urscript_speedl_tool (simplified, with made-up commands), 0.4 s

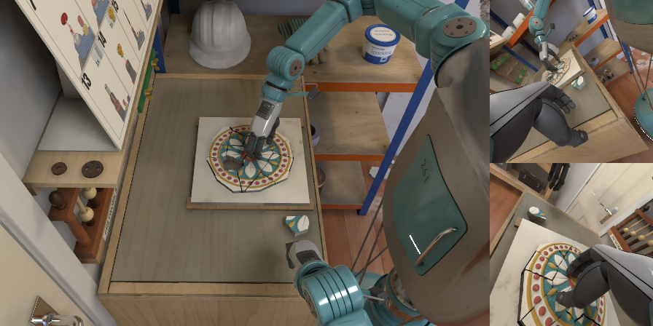R 56 790 671, 0 100 1, -56 1 -83, 41, tips 15 17 124, 21 73 125, 4 74 126. L 122 755 310, 0 100 0, 22 0 -98, 50, tips 15 -14 125, 21 -79 126, 4 -79 125. Base. Camera 842, 1 79 62, 100 -1 0

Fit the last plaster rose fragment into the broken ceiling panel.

right: speedl(in_tool([0.000, 0.000, 0.000, 0.00, 0.00, 0.00]), a=5)
right: rq_move(96)
right: set_thumb([-0.001, -0.021, 0.000])
right: set_index([0.000, 0.021, 0.000])
right: set_middle([0.000, 0.021, 0.000])
left: speedl(in_tool([0.000, 0.000, 0.000, 0.00, 0.00, 0.00]), a=5)
left: rq_move(122)
left: set_thumb([0.000, 0.000, 0.000])
left: set_index([0.000, 0.000, 0.000])
left: set_middle([0.000, 0.000, 0.000])
set_base([0.000, 0.000, 0.000])
